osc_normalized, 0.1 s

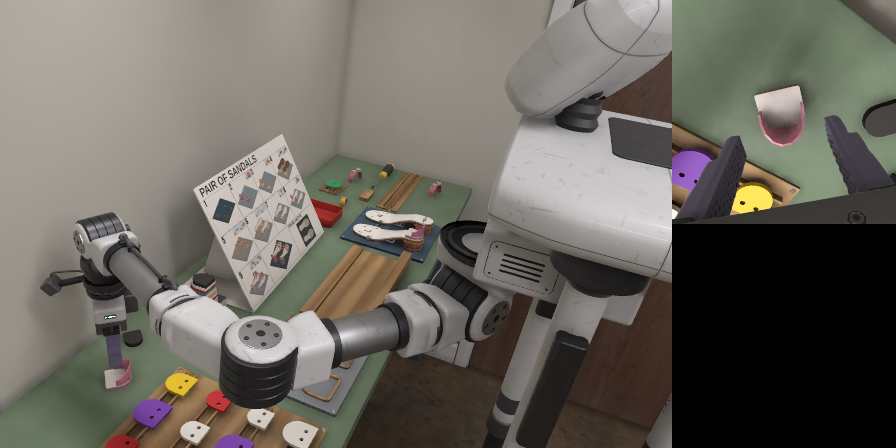R 795 185 77, -1 0 -100, 72 -70 -1, 62. Base. Camera 211 750 761, 29 -83 -47, -92 -38 11

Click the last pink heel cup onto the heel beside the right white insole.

[0.005, 0.001, -0.015, 0.000, 0.000, 0.000, -0.13, 0.000, 0.000, 0.000]
